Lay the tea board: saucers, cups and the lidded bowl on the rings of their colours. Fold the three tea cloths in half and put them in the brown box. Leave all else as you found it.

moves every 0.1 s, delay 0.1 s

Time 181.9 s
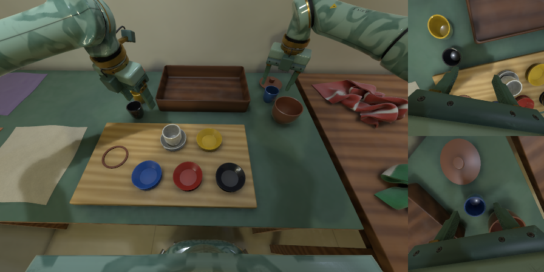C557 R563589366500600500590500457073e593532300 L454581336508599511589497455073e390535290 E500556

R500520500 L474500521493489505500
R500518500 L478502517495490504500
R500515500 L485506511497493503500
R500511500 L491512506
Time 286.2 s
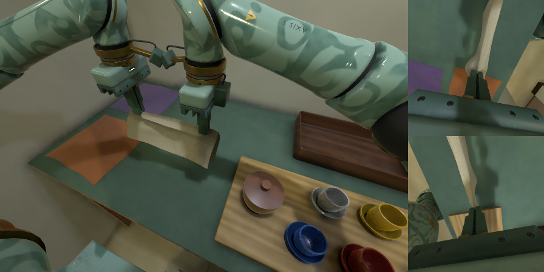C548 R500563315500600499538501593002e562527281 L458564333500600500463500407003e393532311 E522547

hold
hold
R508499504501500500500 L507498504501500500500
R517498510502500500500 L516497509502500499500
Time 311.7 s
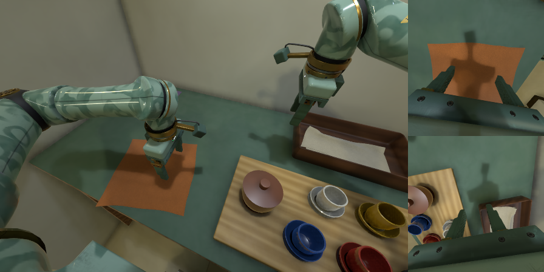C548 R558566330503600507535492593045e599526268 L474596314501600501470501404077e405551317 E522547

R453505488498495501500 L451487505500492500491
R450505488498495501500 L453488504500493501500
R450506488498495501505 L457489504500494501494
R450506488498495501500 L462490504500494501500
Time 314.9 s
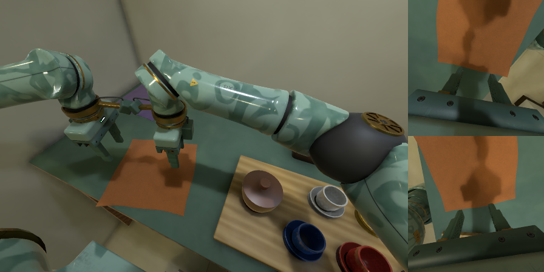C548 R483586313500600500511500599053e548538282 L437587319501600501490501400054e373536286 E522547

R500520500500500499500 L499521499
R500524499500499499500 L499523500
R499525499 L499524500
R500524499 L500523499500500500500
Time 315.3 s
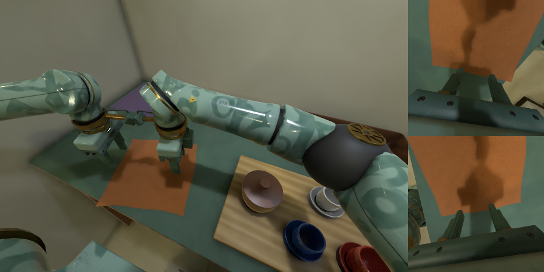C548 R482595313500600500510500599053e548543282 L437596318500600501490501400054e372537285 E522547

R500522500 L500522499
R500519500 L500519500
R500517500 L500517500
R500514499 L500513499
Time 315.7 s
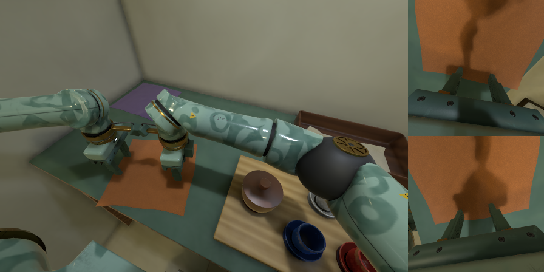C548 R482604313500600500510500600053e547549281 L437605318500600500490500400054e373538286 E522547

R500510499500499500500 L500510499
R500506499 L500506499
L500503499
hold
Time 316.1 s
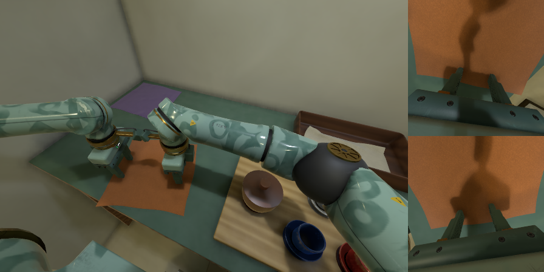C548 R482608313500600500509500600053e547552281 L437609318500600500490500400054e373539287 E522547

R500500500
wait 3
R500499499 L500499500
hold
L500499500
hold
hold
R500500500
R500501500 L500501500
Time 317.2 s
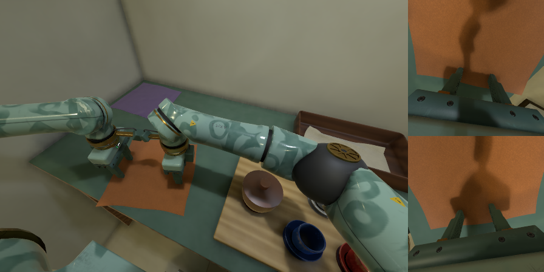C548 R482608313500600500509500600053e547552281 L437609318500600500490500400054e373539287 E522547

R500502499 L500502500
R500503499 L500503499
R500503500 L500503499
R500503500
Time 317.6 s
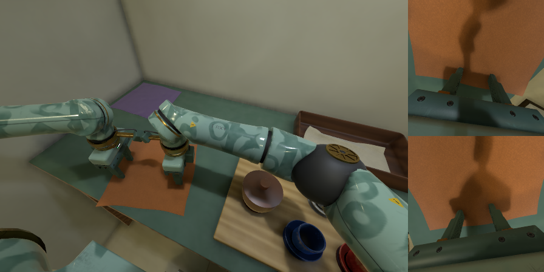C548 R482609313500600500509500600053e547552280 L437610318500600500490500400054e373540287 E522547

R500503500 L500503500
hold
hold
L500503500500499500500
hold
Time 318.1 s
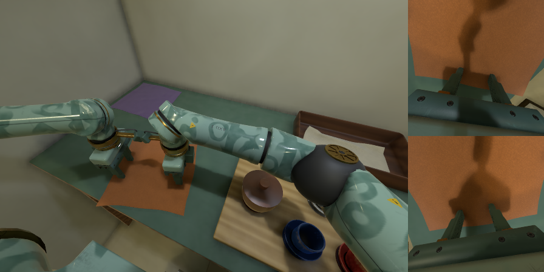C548 R482609313500600500509500600053e547553281 L437610319500600500490500400054e373540287 E522547

hold
hold
R500503500500500500500 L501502500499500500500
R500502500501500500500 L501502500498500500500
hold
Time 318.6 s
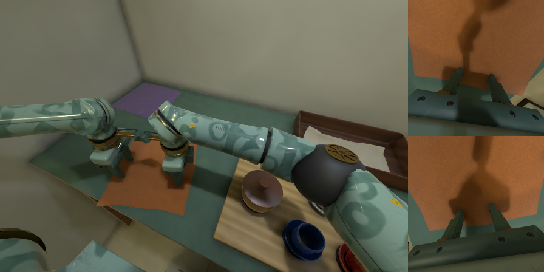C548 R482609313501600501509499600053e547553281 L437610319499600499491499400054e374540288 E522547

hold
hold
R500503500
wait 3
R500502500 L500503500500500500500
R500502500500500500500
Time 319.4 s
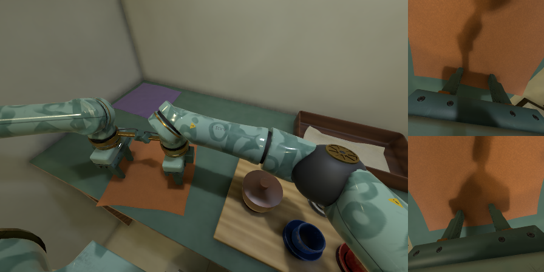C548 R482609313501600501509499600053e547553281 L437610319500600499491499400054e374540288 E522547

L500502499500500499500
R500503500500500500494 L500502500500500499493
hold
L500503500
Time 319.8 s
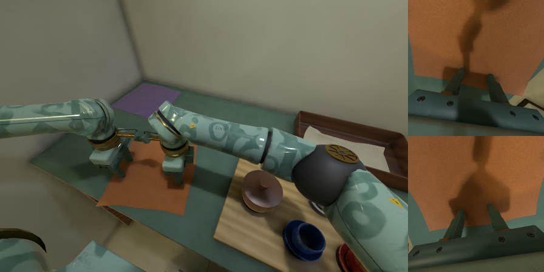C548 R482609313501600500509499600048e547553281 L437610319500600499491499400048e373540288 E522547

R500502500
R500502500500500500491 L500502500500500500492
R500503500
hold
L500503500
R500502501500501500493 L500503500500500500492
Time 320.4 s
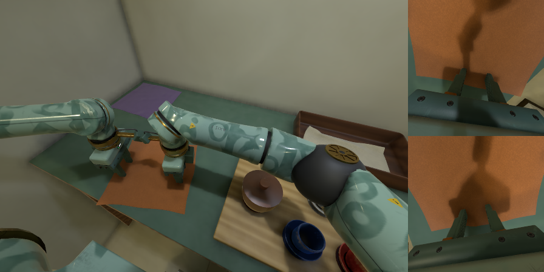C548 R482609313501600500509500600040e547553281 L437610319500600499491499400041e374540288 E522547

hold
R500503501
hold
R501503500500500500493 L500502501500500500492
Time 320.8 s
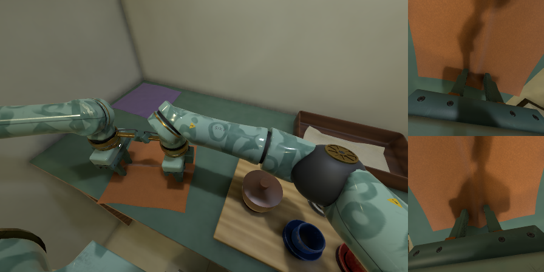C548 R482609313501600500510500600034e547553281 L437610318500600500491499400034e374540288 E522547

hold
hold
R500502501 L500503500
R500502501500500500492 L500503500500500500493
R500503500
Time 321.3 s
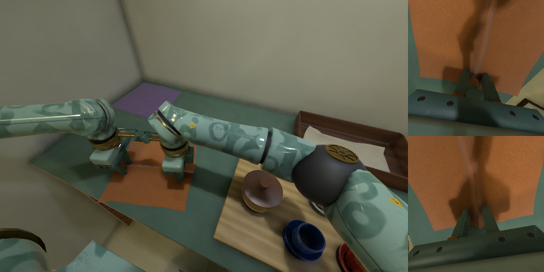C548 R482609313501600500510500600027e547553281 L437610319500600499491499400027e374540288 E522547

L500502501
hold
R501503500500500500492 L500503501500500499492
hold
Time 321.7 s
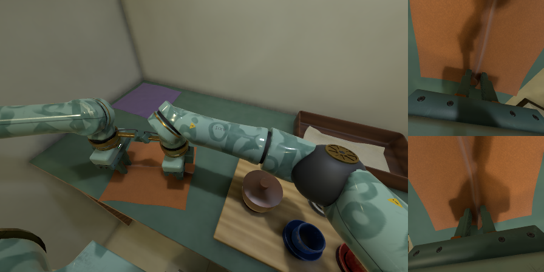C548 R482609313500600500509500600013e547553281 L437610319500600499491499400013e374540288 E522547

R501502501
L500502500
R500503501500500500495 L500502500500500500494
hold
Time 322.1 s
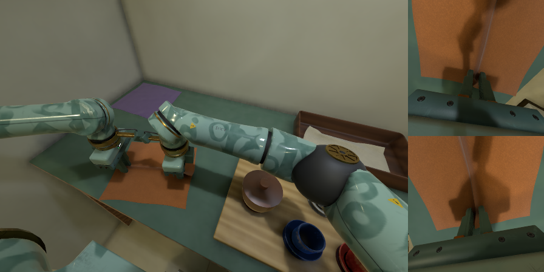C548 R482609313500600500509500600013e547553281 L437610319500600499491499400013e374540288 E522547

L500503500
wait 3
R501502500
L500502500
R500503500
hold
L500503500
hold
hold
R500502500 L500502500
hold
R500503500 L500503500
hold
L500502500
hold
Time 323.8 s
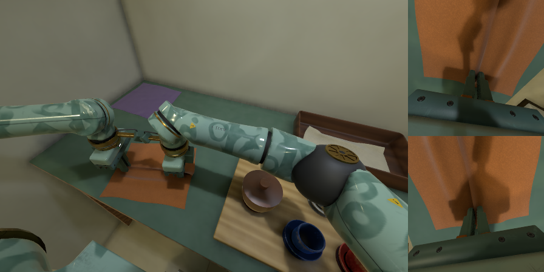C548 R482609313500600501509499600007e547553281 L437610319500600500491500400007e374540288 E522547

R501502500 L500503500
hold
hold
R500503500500500500495 L500502500
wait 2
L500503500
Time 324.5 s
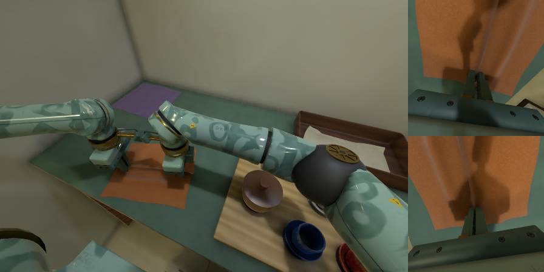C548 R482609313500600501509499600002e547553281 L437610318500600500491500400007e373540288 E522547

hold
R500502499
L500502500
R500503499
hold
hold
L500503500
R500502499
hold
R500503499 L500502500
hold
hold
hold
R500502499 L500503500
hold
hold
R500503499 L500502500
hold
hold
hold
L500503500
R500502499
hold
L500502500
R500503499
hold
hold
L500503500
R500502499
hold
L500502500
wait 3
R501501499 L500501500
R501494499 L500493500
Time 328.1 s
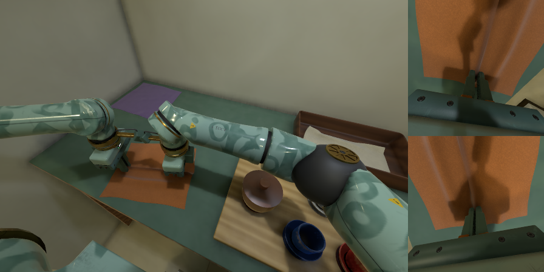C548 R482609313500600501509499600002e547553281 L437610318500600499491499400007e374540287 E522547

R501485500 L501483501
R501476501 L501475501500500500495
R501472500 L500471500
R501471501 L500470500
